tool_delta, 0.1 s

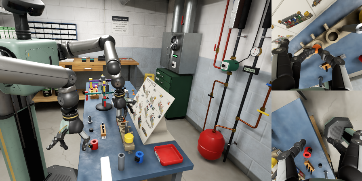R -246 478 549, 1 100 0, -100 1 3, 61, tips 0 -41 144, 23 100 131, 0 38 146, -23 102 129. L -54 480 815, 13 99 6, -43 11 -90, 4, tips 0 11 144, 23 -81 144, 0 -10 146, -23 -81 144. Base. Camera 564, 2 35 94, 100 -5 0

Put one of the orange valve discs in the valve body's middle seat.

R500500500500500500501t500500500i500503497m500500500r500500501 L499502509500500500496t500485493i500500500m500523488r500500500 B500500500
